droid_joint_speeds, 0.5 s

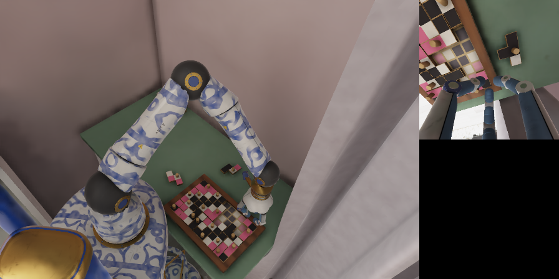R joints 34 51 -50 115 59 44 -29, 180 -394 824, 0 0 -100, -3 -100 0, 18, tips 0 -17 146, 15 9 146, -15 9 147. Torso joints 545. Base. Camera -306 -266 1784, 64 4 -77, 10 -99 3

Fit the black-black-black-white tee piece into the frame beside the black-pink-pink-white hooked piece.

[-0.05, 0.04, 0.19, -0.31, -0.26, 0.02, -0.43, 0.87, 0.000, 0.000, 0.000, 0.000, 0.000, 0.000, 0.000, 0.000, 0.000, 0.000, 0.000, 0.000, 0.000]
